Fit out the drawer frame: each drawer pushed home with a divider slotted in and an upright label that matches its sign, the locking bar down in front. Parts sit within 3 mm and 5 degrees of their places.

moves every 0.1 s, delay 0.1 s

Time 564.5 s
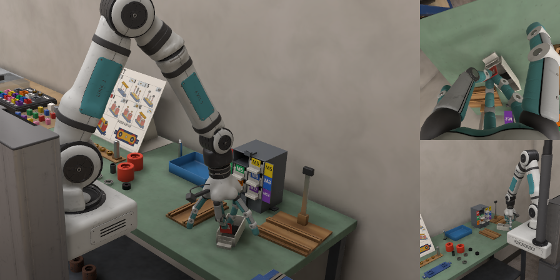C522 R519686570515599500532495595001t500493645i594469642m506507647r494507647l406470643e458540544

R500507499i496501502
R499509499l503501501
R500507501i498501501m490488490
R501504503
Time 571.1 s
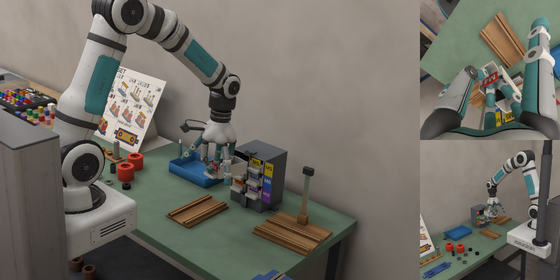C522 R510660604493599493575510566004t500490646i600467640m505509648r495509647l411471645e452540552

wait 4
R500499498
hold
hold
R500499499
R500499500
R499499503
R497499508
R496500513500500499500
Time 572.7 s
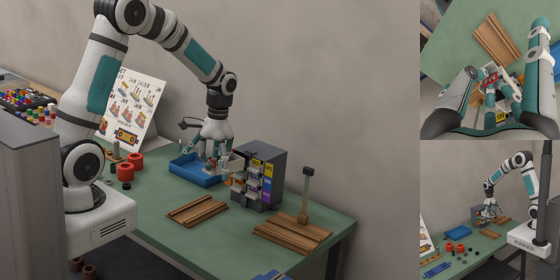C522 R509660611493600493575510566004t500490646i600467640m505509648r495509647l411471644e453541556

R505498504501500500500
R502497503
R499496503501500499500
R502499503502498498500
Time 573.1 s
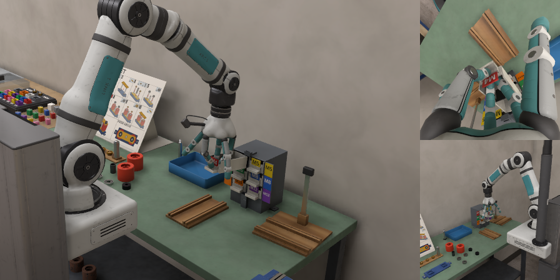C522 R510660613493600493575509566004t500490646i600467640m505509648r495509647l411471644e454542557

R507502502503496497500t500525482m489479484r511479483l500500501
R507502501502497497500
hold
hold
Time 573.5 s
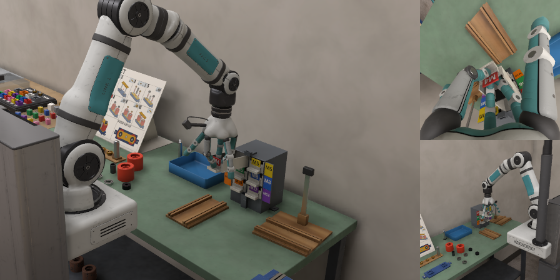C522 R512661615497600496573505569004t500490646i600467640m505509648r495509647l410470645e454542557

R499498499
hold
hold
R505501500502498498500
R510504501504496497500
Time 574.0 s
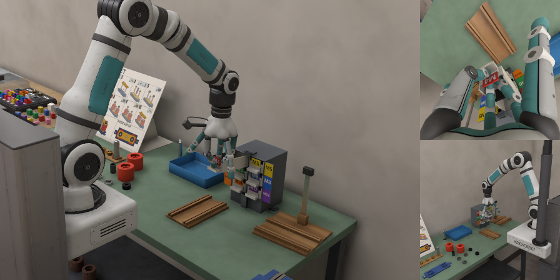C522 R513661615498600497572504569004t500490646i600467640m505509648r494509647l411471645e454542557

R513505504504495496500
R514504506503496496500
R511502505
R507500504
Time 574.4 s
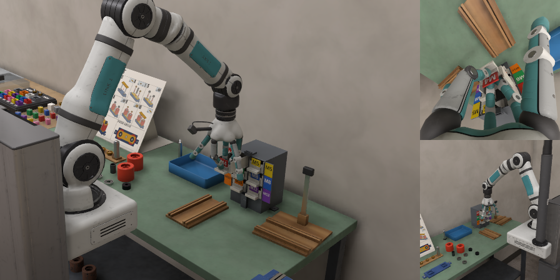C522 R519663618502600501568498573004t500490646i600467640m505509648r495509647l411471645e457543558

R505499503
R504499502
R502499501
hold
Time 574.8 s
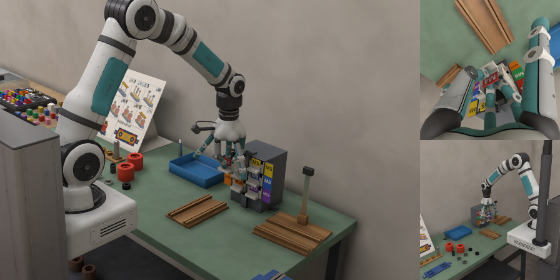C522 R520663620502600501568497573004t500490646i600467640m506509648r495509647l411471645e458544559

hold
hold
Rt500513492m495489493r506488493
Rt500501500m499500500r500499500
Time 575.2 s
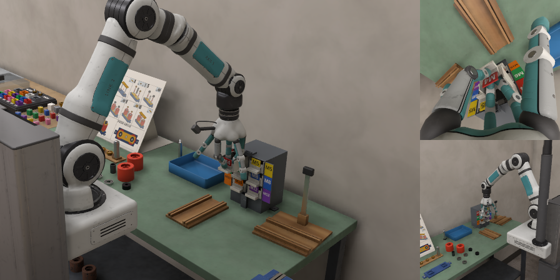C522 R520663620502600501568497573004t500490646i600467640m506509648r495509647l411471645e458544560

Rt500499500m500501500r499500500
Rm500500499r500500499
Rt500499499m501500499r500500499
Rm501500499r499500499
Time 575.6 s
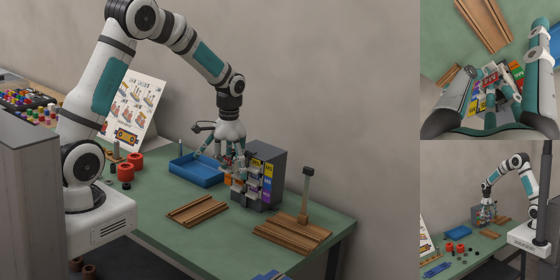C522 R520663620503600502568497573009t500488646i600467640m506511649r495511648l411471645e458544559

Rt500497500m502501499r497501499
Rt500498500m503501499r496501499
Rt500501500m504501499r495501499
Rt500501500m505500499r494500499
R500498498t500501500m506499499r493499500
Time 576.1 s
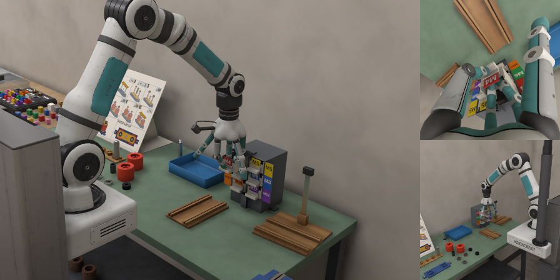C522 R520663620503600502568497573012t500486646i600467640m505513648r495513647l411471645e458544559

R500496498m507499499r492499500
R500493499m509498500r491498501
R500488499r490498501
R498484498m506499501
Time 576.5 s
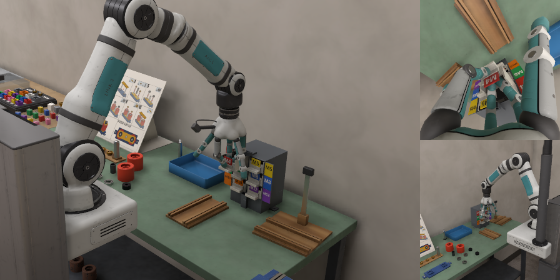C522 R520661620503600502568497573012t500487646i600467640m508513647r492512646l411471645e457544559

R496482496500500499500i504499497m500501500r500501500l492498496
R489488491500500496500t500499500i508497493m497501500r503501500l487496492
R481498485500501492500r504500500l484495489
R479508483501501490500t500499501i506498495m497500500l486495489
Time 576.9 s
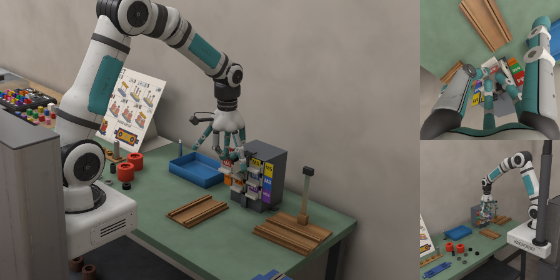C522 R517655617507600502568494573016t500487646i603466638m512512647r488512647l402468640e450539553

R482516486501501492500l489497492
R489521491500501495500i505499496r501500500l493498494
R496523496i510497492r501500500
R503519502500500496500m499499500r501500500
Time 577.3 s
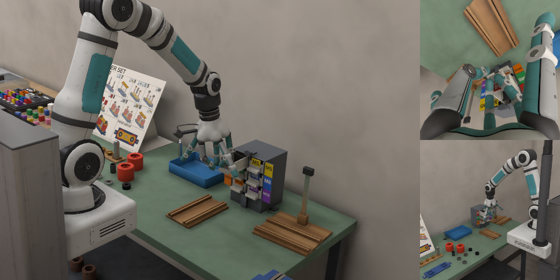C522 R511662612517598502568486572014t500486647i605466636m510512647r490512647l389464631e446538551

R509510508501501492500i504499496r501500500
R512502512501502490500i502499498
R513500514502502488500
R514501514502502488500m500504501
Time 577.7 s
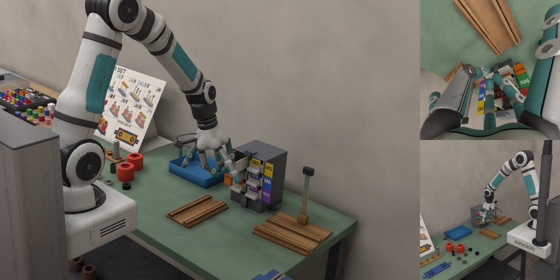C522 R515667616527596503567479571011t500486647i612464630m508509646r491511647l388464629e448540555

R514501515501502488500
R513500513501502489500m501505501
R510499510501501492500m501503501
R507499506501501495500m501500500
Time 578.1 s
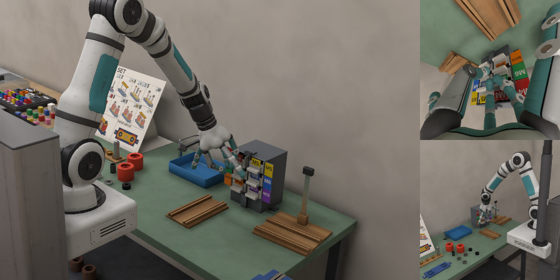C522 R521667623545589504564465568013t500486647i613463629m508513647r491512647l388464629e449542561

R505499504
R504499503
hold
hold
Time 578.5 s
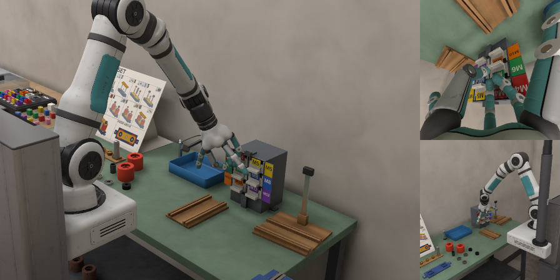C522 R523667626547588504564462567010t500486647i613463629m507508645r491512647l388464629e450542562

Rm502505503
Rm502506504
R499498497t500497500m505510504r498503500
R495496493t500493500m508514504r496506500
R495493487500499502500m508515503
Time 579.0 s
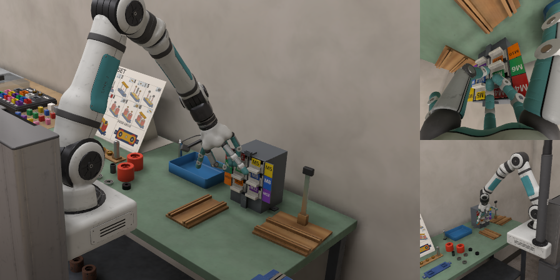C522 R523667625547588505564462567015t500484647i613463629m509511646r490513646l388464629e450542562

R499488479500498505500m507511501
R506485475499498507500m501501499
R514484476499498509500m498496498
R522484477498497510500m497495499
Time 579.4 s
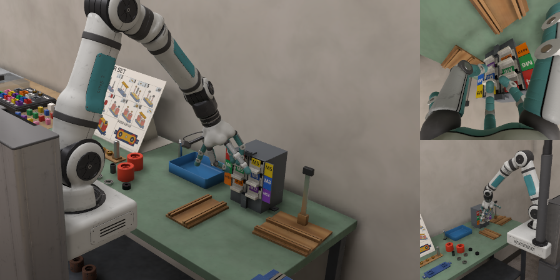C522 R525661616538592505565469570029t500479647i613463629m515521647r487517647l388464629e448539553

R529483477498497511500m498496499
R536483478498496512500
R543483480498496513500
R547484482498496512500
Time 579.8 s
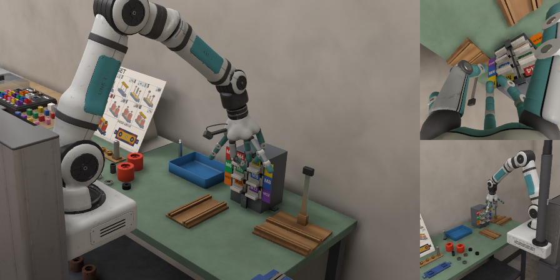C522 R537655608523597504565482574027t500479647i613463629m513518647r487517647l388464629e453540551

R548486484498496510500
R548487485498497509500
R548488486499498507500
R546490488499498506500
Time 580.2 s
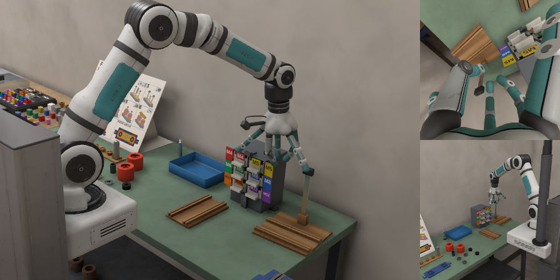C522 R561648601506600501563495577027t500479647i613463629m513518647r487517647l388464629e473550555

R542491490499499504500
R532493492500499503500
R520495495
R510496498500500500500
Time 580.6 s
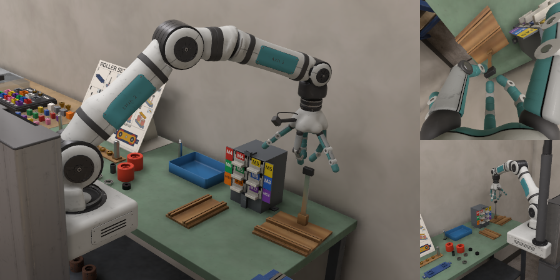C522 R575646599500600501562499579027t500479647i613463629m513518647r487517647l388464629e484559556

R504497499
R501499499
R500499499
hold
hold
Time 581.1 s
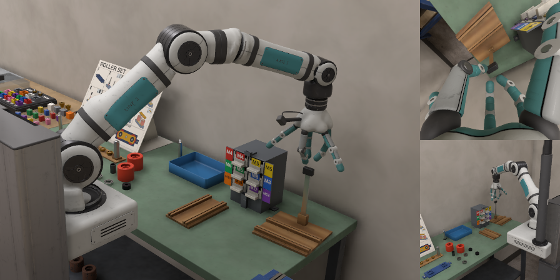C522 R577645598501600500562499578027t500479647i613463629m513518647r487517647l388464629e486562556

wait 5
R498499500
hold
hold
hold
R501505501
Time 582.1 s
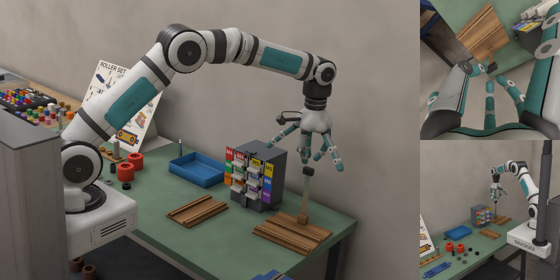C522 R577645599501600500562499578027t500479647i613463629m513518647r487517647l388464629e486561557

R502511502500499501500
R501516503
R501517502
R500515501
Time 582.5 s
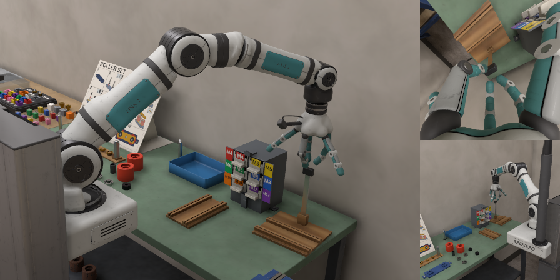C522 R578651600499600500561500579027t500479647i613463629m513518647r487517647l388464629e488565558

R499511500
R498506499
hold
hold
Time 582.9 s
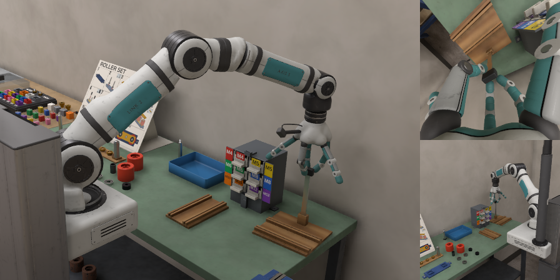C522 R578655600500600500561500579027t500479647i613463629m513518647r487517647l388464629e489565558

Rt500502500m499499500r501499500
Rt500506500m497496500r503496500
hold
Rt500506500m497496500r503496500
Rt500506500m497496500r503496500
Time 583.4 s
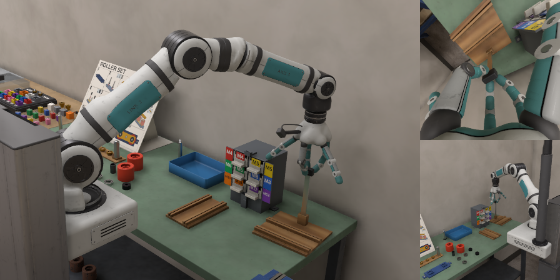C522 R578655600500600500561500579019t500484647i613463629m511515647r489515647l388464629e489565558

Rt500504500m497496500r503495500
Rt500506496m497495497r503495497
Rt500517488i495502504m492488490r509487490l503501503
Rt500527480i494502505m487481484r514481483l505502505
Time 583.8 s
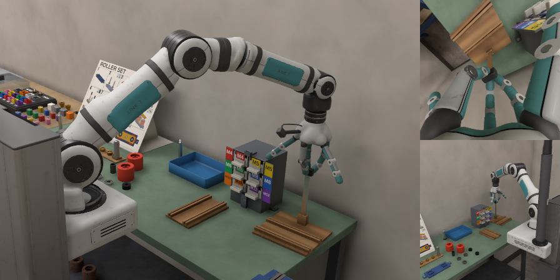C522 R578655600500600500561500579013t500486647i612463629m508512647r492512647l388464629e489565558

Rt500528479i494502505m487480484r513479483l506502505
Ri494502505m488480485l506502505
Ri494502505m489480485r511479484l506502505
Ri494502504l506502504
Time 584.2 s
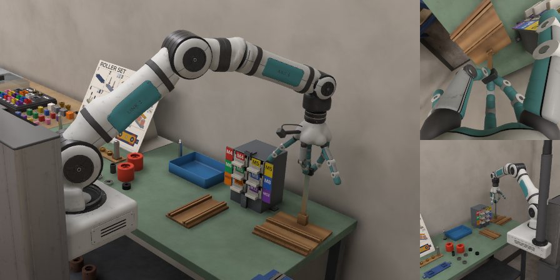C522 R578655600500600500561500579010t500488646i606465635m507512645r494512646l394466635e489565558

Ri494502504r510479484l506502504
Ri494502504m490479485l507502504
Ri494502504l507502504
R499496499i493502504l507502504e501498500
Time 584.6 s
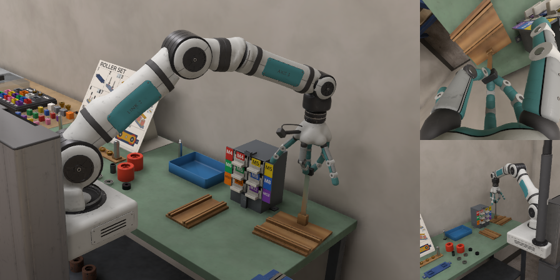C522 R578655600500600500561500579010t500488646i598468640m507512645r494512645l401468640e489565558

R499491499i494502503r510478484l507502504e501493500
R500484499e501487500
R499479500i497502502r509478484l504501502e501482500
R499475500e500479500
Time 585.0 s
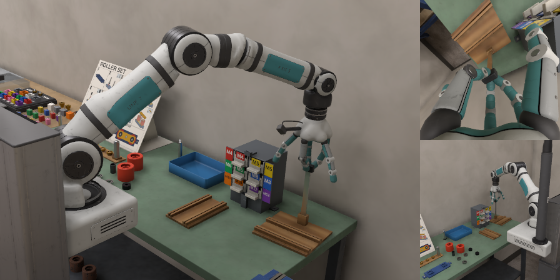C522 R578651600500600500561500579010t500488646i591470644m507512645r494511645l409470644e489562558

R499474499e500479500
R499476499i499500500m491479485e501480500
R499477499e501480500
R499478500e501480500
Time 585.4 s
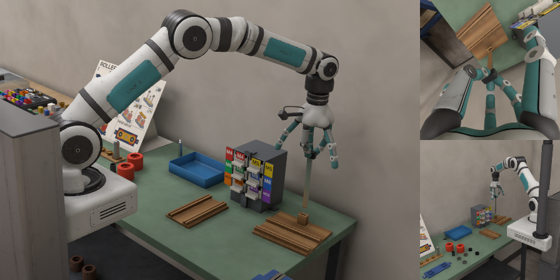C522 R578640600500600500561500579010t500488646i589471645m507511645r494511645l411471645e489550558

R499478500m492478485r508478484e501480500
R499478499e501480500
R499478499e501481500
R499479499e501482500
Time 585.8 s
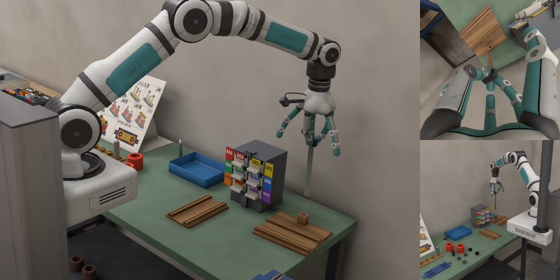C522 R578630600500600500561500579009t500488646i589471645m507511645r494511645l411471645e489540558

R499480499m492478485r507477484e501482500
R499480499e501482500
R499480499e501482500
R499480499e501482500
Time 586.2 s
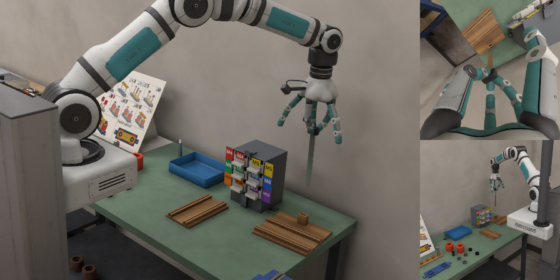C522 R578623600500600500561500579009t500488646i589471645m507511645r493511645l411471645e489534558

R499480500e501482501
R499482500m493478486r506477485e502482501
R499486499e502483501
R499492499e502490500
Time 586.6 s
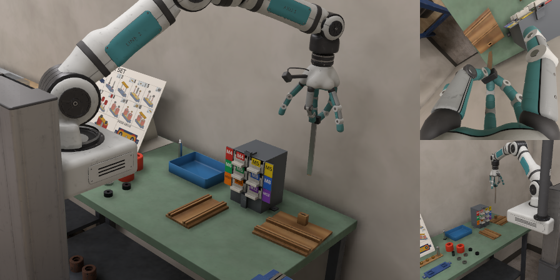C522 R578614600500600500561500579009t500488646i589471645m507511645r493511645l411471645e489524558

hold
hold
Rt500528479m494478486
hold
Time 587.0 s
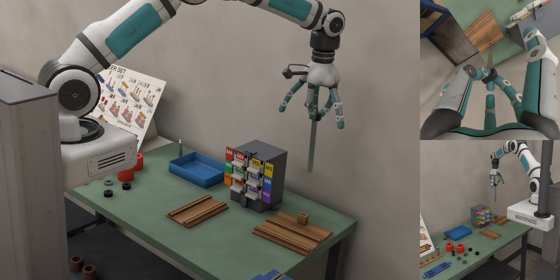C522 R578613600500600500561500579009t500488646i589471645m507511645r493511645l411471645e489523558

hold
R494497502
R488495506500501500500m495478486r505477485
R479491513500502500500
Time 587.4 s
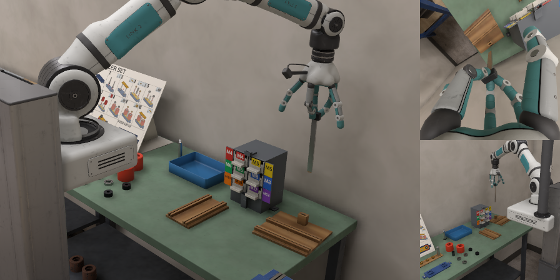C522 R577613600500600500561500579009t500488646i589471645m507511645r493511645l411471645e488522558

R470487519500502500500
R463485523499502501500
R459485525499502501500
R458485526499503501500
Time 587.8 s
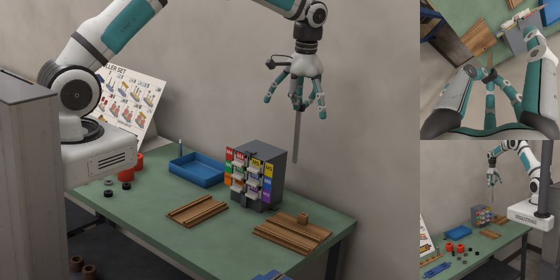C522 R563608609499600499564501577009t500488646i589471645m507511645r493511645l411471645e478513560

R459484526m496478487r504477486
R463485523500502500500
R468487520500502501500
R478491513500502501500
